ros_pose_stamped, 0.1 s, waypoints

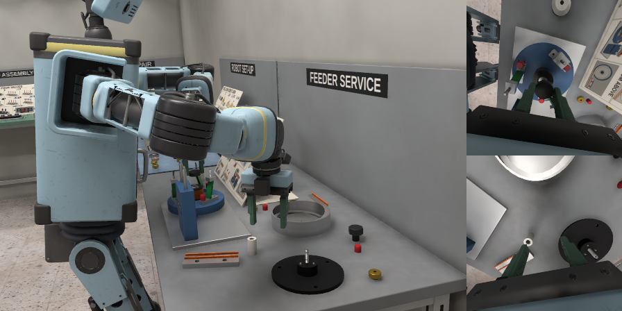R 354 -339 89, -2 0 -100, 80 -60 -1, 64. L 241 17 135, 0 0 -100, 100 2 0, 35. Base. Camera 57 -1256 494, 23 94 -24, 97 -25 -6
right_pose: {position: {x: 0.3536, y: -0.3393, z: 0.0888}, orientation: {x: -0.895, y: -0.445, z: 0.007, w: 0.003}}
right_gripper: {position: 0.0640}
left_pose: {position: {x: 0.2406, y: 0.0171, z: 0.1350}, orientation: {x: 0.701, y: 0.713, z: 0.001, w: 0.002}}
left_gripper: {position: 0.0347}
base: {forward: 0.0000, left: 0.0000, turn_left: 0.000}

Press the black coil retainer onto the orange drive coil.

right_pose: {position: {x: 0.3785, y: -0.4215, z: 0.0767}, orientation: {x: -0.851, y: -0.525, z: 0.006, w: 0.001}}
left_pose: {position: {x: 0.2368, y: 0.0152, z: 0.1334}, orientation: {x: 0.698, y: 0.716, z: 0.000, w: -0.002}}
left_gripper: {position: 0.0248}
base: {forward: 0.0001, left: 0.0000, turn_left: 0.000}
